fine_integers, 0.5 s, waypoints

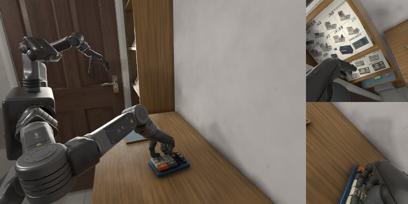R 450 -403 29, 0 0 -100, 99 -10 0, 9, tips 18 30 107, 19 62 108, 7 45 62, -10 42 56, -22 42 51. L 406 273 310, 0 0 -100, -100 0 0, 96, tips 15 12 123, 21 -106 124, 4 -106 125, -13 -107 122, -28 -104 102. Base. Camera 118 -959 451, 46 84 -29, 87 -49 -5
45035,-40319,2907,-23306,-21032,29,918,1807,2957,10679,1875,6233,10765,671,4516,6240,-956,4168,5601,-2194,4172,5093,40563,27285,31030,22223,-22193,7,9600,1503,1196,12309,2111,-10564,12424,402,-10617,12531,-1256,-10692,12153,-2815,-10435,10223,0,0,0

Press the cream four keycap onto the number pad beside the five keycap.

43111,-40428,3516,-22960,-20710,622,871,1807,3023,10672,1767,6418,10782,671,4416,6840,-956,4068,6001,-2094,3972,5593,40566,27261,31037,22220,-22190,18,9600,1501,1195,12310,2112,-10563,12425,402,-10616,12531,-1257,-10692,12153,-2816,-10435,10224,-16,-5,1
